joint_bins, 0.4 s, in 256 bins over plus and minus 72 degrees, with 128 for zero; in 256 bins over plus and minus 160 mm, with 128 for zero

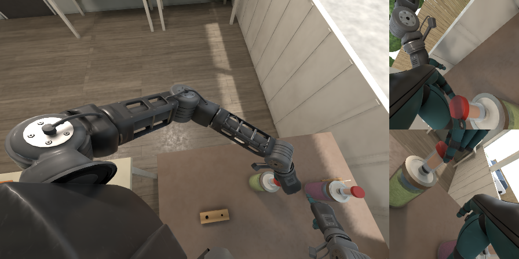R joints 19 65 -45 103 54 -32 -22, 521 -332 219, 27 -21 -94, 64 77 1, 72, tips 15 -12 123, 15 106 123, 7 43 74, -10 41 66. L joints 59 10 -84 80 68 -44 -43, 492 -163 263, 33 -8 -94, 22 98 -1, 26, tips 14 -17 124, 15 -73 126, 7 -45 63, -10 -43 55. Torso joints 583. Base. Head 52 69. Camera 195 44 921, 22 28 -93, 78 -62 0

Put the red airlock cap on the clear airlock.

128 128 128 128 128 128 128 191 128 128 128 128 128 128 128 128 128 128 128 128 128 128 128 128 128 128 128 105 127 140 129 127 115 129 128 129 132 128 129 131 128 128 128 128 128 128
